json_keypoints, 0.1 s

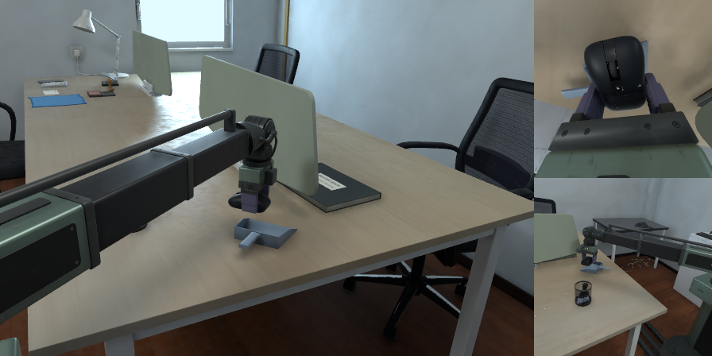R 524 -637 830, 0 1 -100, 65 -76 0, 62. Base. Camera -364 -197 1295, 82 -43 -37, -45 -89 4
{"arm": {"points": [523.9, -637.9, 949.9, 497.3, -606.0, 830.1, 551.1, -668.2, 829.8]}, "base": [0.0, 0.0, 0.000]}

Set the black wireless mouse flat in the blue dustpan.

{"arm": {"points": [497.0, -660.9, 949.9, 472.1, -630.7, 830.1, 522.3, -689.6, 829.8]}, "base": [0.0, -0.1, 0.000]}
